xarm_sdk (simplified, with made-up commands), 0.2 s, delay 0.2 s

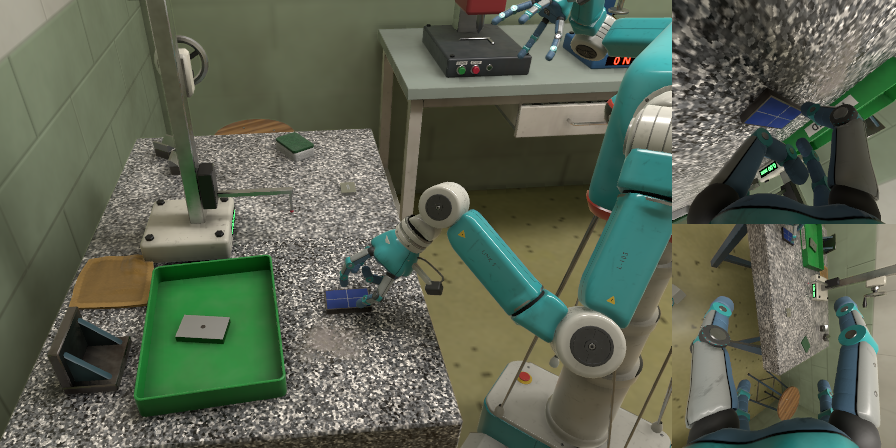R 379 -48 326, 29 72 -63, 94 -11 32, 126, tips 0 -73 123, 72 0 123, 0 72 123, -72 0 123. L 366 559 44, 45 42 -79, -69 72 -1, 73, tips 0 33 123, -17 0 79, 0 -53 123, -30 0 123. Camera -41 1139 696, 50 -63 -59, -79 -62 -1
right.set_servo_cartesian([379.5, -47.6, 325.9, 153.2, -45.5, 103.2])
right.set_gripper_position(850)
right.move_thumb(0.0, -72.5, 123.2)
right.move_index(72.4, 0.0, 123.3)
right.move_middle(0.0, 72.4, 123.3)
right.move_ring(-72.4, 0.0, 123.3)
left.set_servo_cartesian([366.0, 558.9, 43.7, -179.0, 38.0, -135.8])
left.set_gripper_position(489)
left.move_thumb(0.0, 33.3, 123.3)
left.move_index(-17.1, 0.0, 79.2)
left.move_middle(0.0, -52.7, 123.5)
left.move_ring(-29.7, 0.0, 123.3)

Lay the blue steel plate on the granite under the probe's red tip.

right.set_servo_cartesian([379.8, -47.5, 325.7, 153.2, -45.5, 103.3])
left.set_servo_cartesian([376.6, 569.9, 15.6, -179.0, 38.1, -135.8])
left.set_gripper_position(490)
left.move_thumb(0.0, 33.9, 123.1)
left.move_index(-17.1, 0.0, 79.1)
left.move_middle(0.0, -52.6, 124.1)
left.move_ring(-29.4, 0.0, 123.2)
